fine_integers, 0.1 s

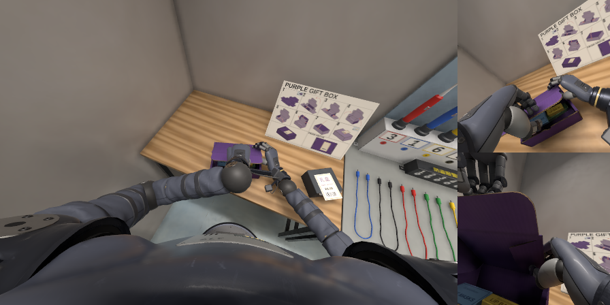R 512 -82 105, 59 68 -43, 62 -4 78, 0, tips 15 46 120, 19 61 125, 4 62 125, -11 63 122, -28 59 109. L 388 -27 210, 16 -7 -99, -99 -1 -16, 16, tips 15 -31 124, 21 -62 125, 4 -62 125, -13 -63 121, -27 -65 109. Base. Head 5 59. Camera 117 5 723, 52 5 -86, 9 -100 0
51203,-8208,10455,14913,20971,16140,32,1470,4614,11952,1946,6109,12502,398,6182,12525,-1110,6261,12190,-2791,5865,10900,38795,-2749,21009,-21757,21631,-2428,1628,1498,-3105,12414,2098,-6242,12545,392,-6224,12489,-1268,-6305,12127,-2716,-6537,10939,0,0,0,867,10267

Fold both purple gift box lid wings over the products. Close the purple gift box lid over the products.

51353,-8216,10332,15035,20995,16089,0,2089,7676,9831,1922,4066,11612,466,4977,11981,-1092,5645,11988,-2786,5860,10901,38237,-2762,19275,-21738,21618,-2463,1577,1521,-3114,12423,2090,-6257,12522,391,-6199,12533,-1271,-6332,12130,-2722,-6528,10941,-3,0,2,876,10258
